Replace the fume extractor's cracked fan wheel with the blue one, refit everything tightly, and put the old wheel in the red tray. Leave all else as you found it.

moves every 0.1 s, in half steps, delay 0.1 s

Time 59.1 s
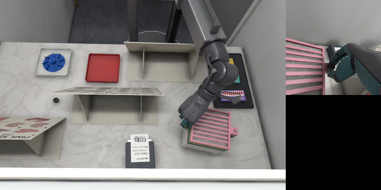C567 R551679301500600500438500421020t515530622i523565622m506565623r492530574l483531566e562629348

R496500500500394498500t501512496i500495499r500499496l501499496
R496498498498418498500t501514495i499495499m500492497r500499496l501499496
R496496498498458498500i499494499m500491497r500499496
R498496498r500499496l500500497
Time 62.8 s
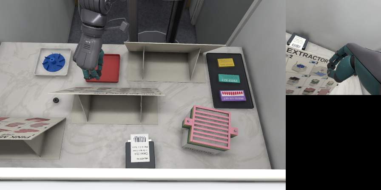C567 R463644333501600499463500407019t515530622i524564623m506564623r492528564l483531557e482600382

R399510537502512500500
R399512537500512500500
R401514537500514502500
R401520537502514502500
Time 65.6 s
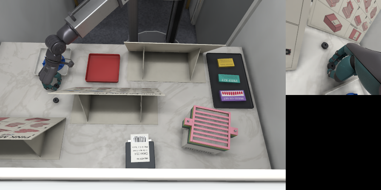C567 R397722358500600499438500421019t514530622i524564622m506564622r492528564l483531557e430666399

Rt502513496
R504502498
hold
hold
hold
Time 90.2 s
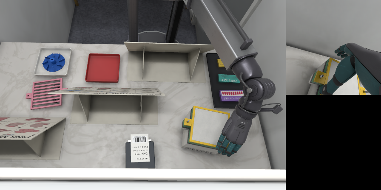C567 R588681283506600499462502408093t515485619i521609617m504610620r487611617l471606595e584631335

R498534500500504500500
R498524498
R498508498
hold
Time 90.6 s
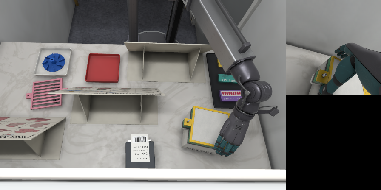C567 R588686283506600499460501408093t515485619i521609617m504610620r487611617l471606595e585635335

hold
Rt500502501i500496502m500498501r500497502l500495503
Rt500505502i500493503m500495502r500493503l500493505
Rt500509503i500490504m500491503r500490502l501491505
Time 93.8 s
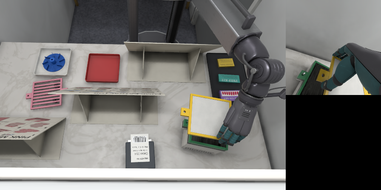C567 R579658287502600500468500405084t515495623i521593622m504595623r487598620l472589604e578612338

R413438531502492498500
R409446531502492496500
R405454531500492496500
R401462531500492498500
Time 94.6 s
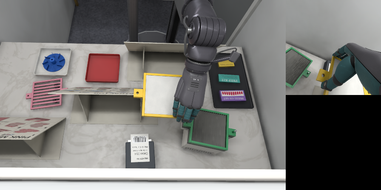C567 R538639301505600500479501402084t515495623i521593622m504595623r487598620l472589604e540595353

R395500531500496500500
R395504531502496500500
R395506531502496500500
R397508531500496500500
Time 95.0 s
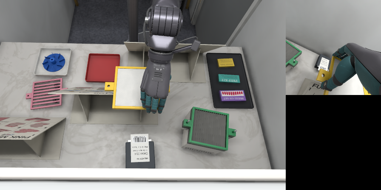C567 R516639308507600500482502402084t515495623i521593622m504595623r487598620l472589604e519595359

R397508531500496500500
R395508531
R395508531502498500500
R395508531502496500500
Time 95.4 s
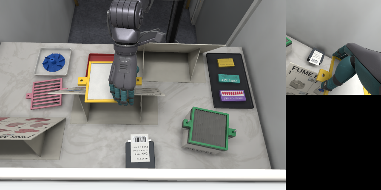C567 R493641315507600500485501401084t515495623i521593622m504595623r487598620l472589604e499597366

R397506531500496500500
R397506531500496500500
R395508531
R397508531502496500500
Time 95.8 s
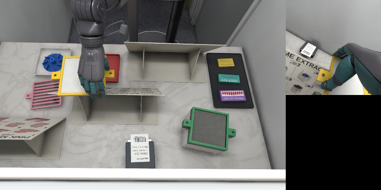C567 R470642322508600501488502401084t515495623i521593622m504595623r487598620l472589604e479598372

R397508531502496500500
R397508529500496500500
R399508531500496500500
R397508531
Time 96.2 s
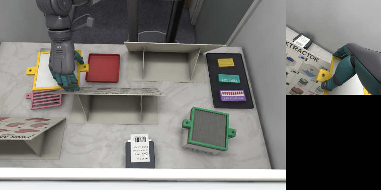C567 R448644329508600501491502400084t515495623i521593622m504595623r487598620l472589604e458599377

R397508531502496500500
R397512531
R399524529500496500500
R403536527500496500500
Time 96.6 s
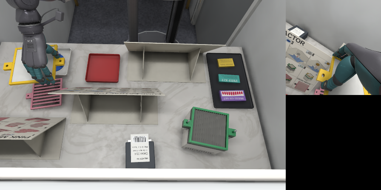C567 R425647336509600502494502400084t515495623i521593622m504595623r487598620l472589604e437601381

R413552523500496500500t502566484m501477498r502489501
R425568522502496500500
R446584514
R466598507500498498500
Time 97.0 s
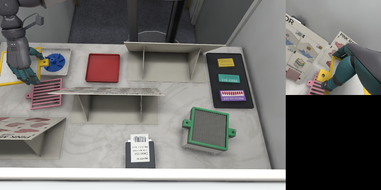C567 R407660342510599502497503400084t514495623i521592622m504595623r488599619l472589604e419610385

R484604501500498498500
R498606496t504566484r501488502
R508606494500500500500
R512606492500498498500
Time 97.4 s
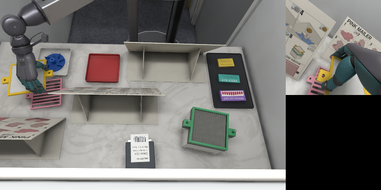C567 R404683342512599503498503400084t514495623i522592622m504595623r488599619l472589604e413630386

R512606492
R510600494
R508586496502500500500
R504566496
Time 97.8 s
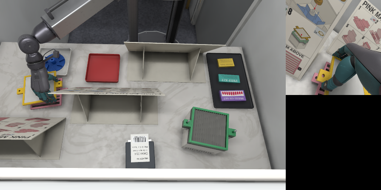C567 R406705341513599503499503400084t514495623i522592622m504595623r488599619l472589604e414650385

R502536498500500500500
R502512498
Rt505566484
hold
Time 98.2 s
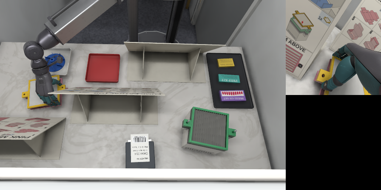C567 R406712341513599503499503400084t514495623i522592622m504595623r488599619l472589604e414658384

hold
hold
hold
R504500498
hold
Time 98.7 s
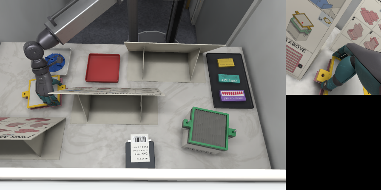C567 R406712341513599503499503400084t515495623i522592622m504595623r488598620l472589604e414658384

hold
hold
R502510498
R502522498500502500500
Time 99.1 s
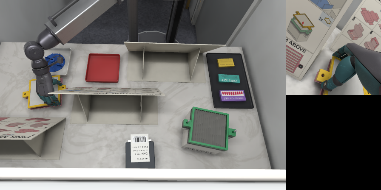C567 R407712341513599503499503400084t515495623i522592622m504595623r488598620l472589604e415658384

R502524498
R502520500
hold
R500502498
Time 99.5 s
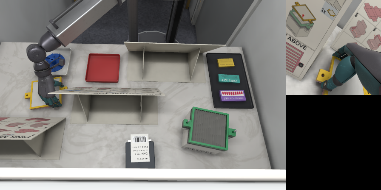C567 R407717341514599503498503400084t515495623i522592622m504595623r488598620l472589604e415662384

hold
Rt505565484i498462498r500489501
Rt503551493i498471500m501483499r500492501
R502500500t500518501i499490501m500494500r500497501
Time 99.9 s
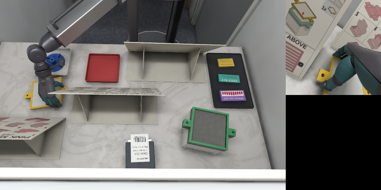C567 R407717340513599503498503400084t516495623i521592622m504595623r487598620l472589604e415662384

R502502500t498500500i501500500m500501500r501501500
Rt498499500i501500500r501501500l500501500
R500498498t498500499i501500500m500501500r501501500
Rt499501500i500501500m500501500r500502500l500502499
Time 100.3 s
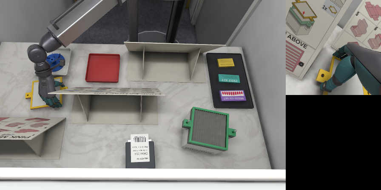C567 R407717341513599503498503400089t516491622i521594622m504596623r488599620l472590604e415663384

Rt499499498i500503499m500503500r500503500l500503499
Rt498493497i500508498m500510500r500507499l500506497
R502492498t498488494i500513495m500512497r500509497l499513493
R502462496t497490496i500512495m500510497l500512493
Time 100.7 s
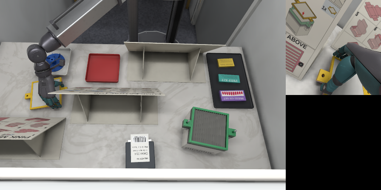C567 R407717340513599503498503400093t515488620i521599620m504603623r488604619l472594602e415662384

R502432490t500495497i500507496
R505412480t502500500i500502498r500502499l500504497
R507402470500502500500t502502501
R507400464500504502500t504502502
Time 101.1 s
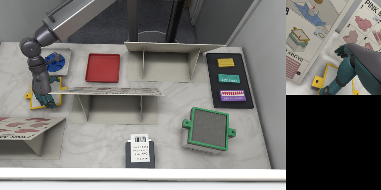C567 R407701337513599503498503400093t514481617i522608616m504610620r488610616l472605596e415651382

R509402458t502503501
R511402454500502502500t500503501
R513404454
R523406455500504500500
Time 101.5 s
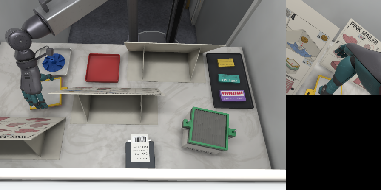C567 R409680329512599503496503400093t516484619i522608616m504610620r488610616l472606595e418632375

R535410455500504500500
R549418456500504502500
R563428456
R577438458500504502500
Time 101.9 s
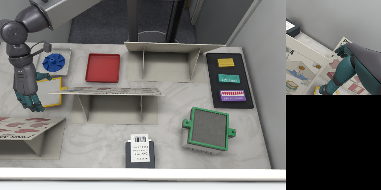C567 R418661319511599503493504400093t516485619i522608616m504610620r488610616l472606595e425615366

R587450463
R597460467500504500500
R599472469500504500500
R603478471498504502500
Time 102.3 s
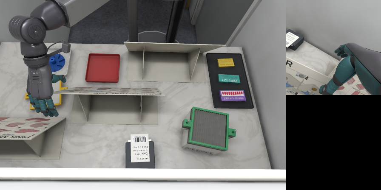C567 R437651312510599503490504401093t516485619i522608616m504610620r488610616l472606595e442605360

R603482475
R603486477500504500500
R605486475500504500500
R605488475500504500500
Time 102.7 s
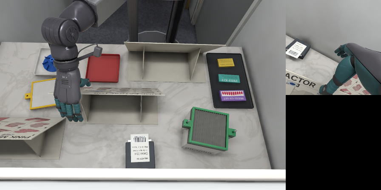C567 R459647306509600502487503401093t516485619i522608616m504610620r488610616l472606595e463602356

R605492475500504500500
R605498475500504500500
R607502477500504500500
R605506477500504500500
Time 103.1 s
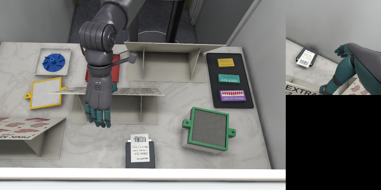C567 R482646301509600501484503401093t516485619i522608616m504610620r488610616l472606595e484601352

R605510479500504500500
R605516479500506502500
R603520479500506502500
R601524481500506500500
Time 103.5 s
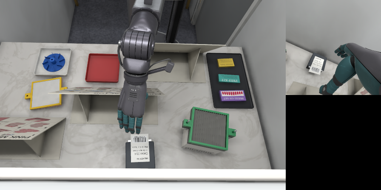C567 R505649297508600501480503402093t516485619i522608616m504610620r488610616l472606595e505603349

R601528483500506500500
R601532483500506500500
R599536483500506500500
R597536483500506500500
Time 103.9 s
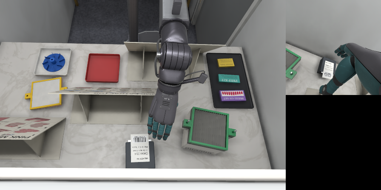C567 R527655293507600501475503403093t516485619i522608616m504610620r488610616l472606595e525608345

R599538483500506500500
R599538483500506500500
R599536483500506500500
R599538483500508500500
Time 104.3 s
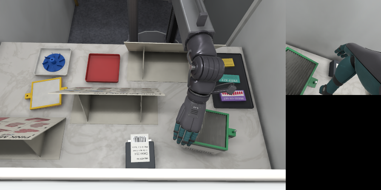C567 R549663289507600501470503405093t516485619i522608616m504610620r488610616l472606595e545615342

R599538483500508500500
R599536483498506500500
R597538483498506500500
R595538483500506500500
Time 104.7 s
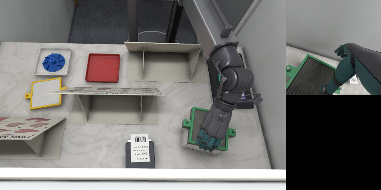C567 R571672286506600500465503406093t516485619i522608616m504610620r488610616l472606595e566622338

R589540485500506500500
R566546490500504500500
R540546493500502500500
R514530496
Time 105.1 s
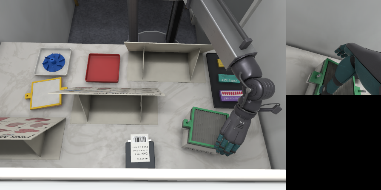C567 R588681283506600500461503408093t516485619i522608616m504610620r488610616l472606595e583630334

hold
hold
R498498500
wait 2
R496500500
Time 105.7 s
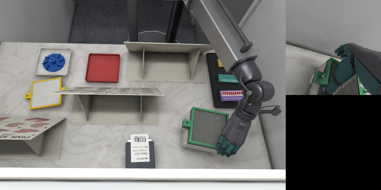C567 R589684283506600500461503408093t516485619i522608616m504610620r488610616l472606595e585633334

hold
R496500500
hold
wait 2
R498518500
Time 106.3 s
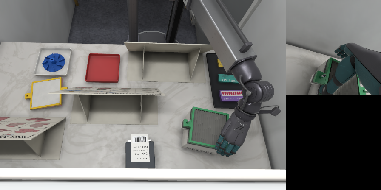C567 R589684283506600500461503408093t516485619i522608616m504610620r488610616l472606595e585633334

R498532500500502500500
R498526500
hold
hold
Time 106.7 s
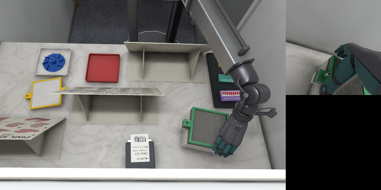C567 R589689283506600500460503408093t516485619i522608616m504610620r488610616l472606595e585637334

hold
Rt499502502i500498502m500496502r500498501l500497502
Rt499506503i500495503m500493502r500495503l500494504
Rt500509503i500492504m500490502r500491503l500492505
Rt500511502i500490504m500489501r500490502l500492505
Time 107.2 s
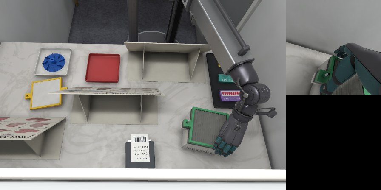C567 R589689283506600500460503408093t515488621i521606618m504605622r488608618l472602598e585637334

Rt500509501i500491503m500493501
Rt500496499i500497501m500499500r500495500
Rt501520502i499493501m500494500r500496501
Rt502547497i499481502m500486500r500492502
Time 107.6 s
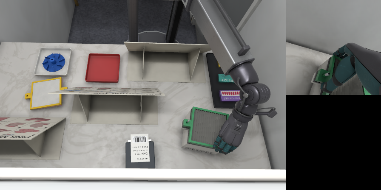C567 R589689283506600500460503408091t515491621i521597621m504598623r488600619l472595602e585637334

Rt504567487i499470501m500480499r500489502
Rt504561489i499474501
R498498498502498502500t504558489i499471501m500476498r500490502l500498501
R500494498502494508500t503549493i499476502m500478499r501492502l501495502
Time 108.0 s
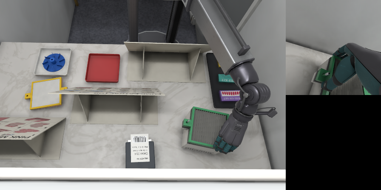C567 R589689283506600501461503408085t515495623i521594622m504597623r487600619l472595602e585637334

R502490500502494512500t503547494i500477502m501479499l501493503
R500486500502496512500t502558488i500471501m501477498r501492501
R498482500t503568481i499465499m501474497r501492501
R498478500t502569480i499464499r501492501
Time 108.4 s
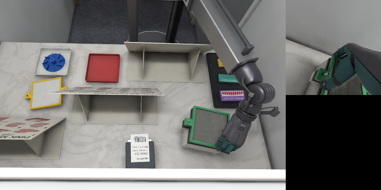C567 R589686283498600502465501406085t518495623i521594622m504595623r487599620l472588604e588636333

R496476500500500502500m501473497r501491501
R496476500t502569479
R496476500
R496474500
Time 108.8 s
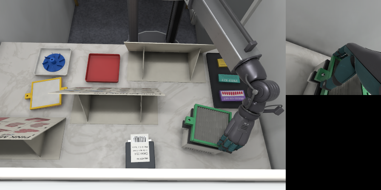C567 R589682283497600502465501406084t517495623i521593622m504595623r487598620l473588605e588632334

R496480500
R498490500t501569479r501490501
hold
hold
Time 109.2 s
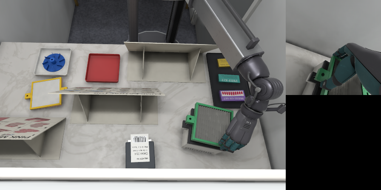C567 R589678283497600502465501407084t517495623i521593622m504595623r488598620l473588605e588628334

hold
R496494500t500569479
R498488500
R498484500
R498480500
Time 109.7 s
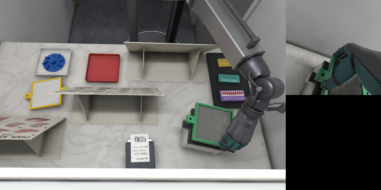C567 R589677283497600502465501407084t516495623i521593622m504595623r488598619l473588605e588627334

R498480500
R498480500
R498488500
hold
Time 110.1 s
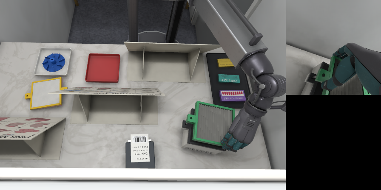C567 R589673283497600502465501406084t514495623i521593622m504596623r488599619l473588605e588624334

hold
R488466502
R476432505
R454418515500500498500
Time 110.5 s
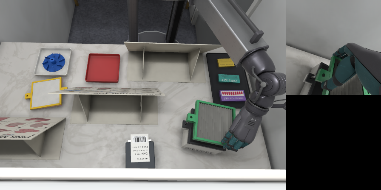C567 R587668284497600502465501406084t514495623i521593622m504596623r488599619l473588605e587621334

R435420520500500496500
R421424524
R417430525502500498500
R411440527500500496500
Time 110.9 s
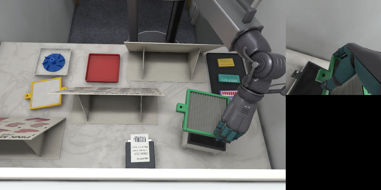C567 R574652288499600502465501406084t514495623i521593622m504596623r488599619l473588605e576607338

R405448529500500496500
R401458531
R399468533502498498500
R397476535r501488502
